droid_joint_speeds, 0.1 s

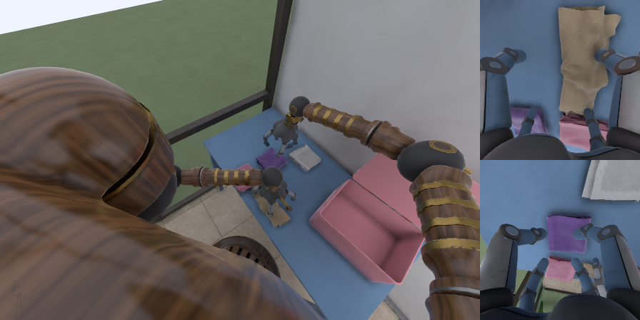R joints 1 78 -103 71 -93 66 41, 670 199 930, -3 14 -99, -87 -50 -4, 79, tips 0 -49 179, 49 0 179, 0 49 179, -50 0 178. L joints 74 35 -124 126 21 -93 83, 448 80 832, 20 -9 -97, -91 -38 -16, 173, tips 0 97 179, 96 0 179, 0 -96 179, -97 0 179. Torso joints 458. Base. Head 35 58. Camera 93 42 1684, 43 30 -85, 57 -82 0

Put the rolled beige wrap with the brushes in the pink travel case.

[0.00, 0.00, 0.00, 0.00, 0.00, 0.00, 0.00, 0.59, 0.000, 0.000, 0.000, 0.000, 0.000, 0.000, 0.000, 0.000, 0.000, 0.000, 0.000, 0.000, -0.01, 0.00, 0.03, -0.01, 0.01, 0.00, -0.02, 0.12, 0.000, 0.000, 0.000, 0.000, 0.000, 0.000, 0.000, 0.000, 0.000, 0.000, 0.000, 0.000, 0.000, 0.000, 0.000, 0.00, 0.00, 0.00]
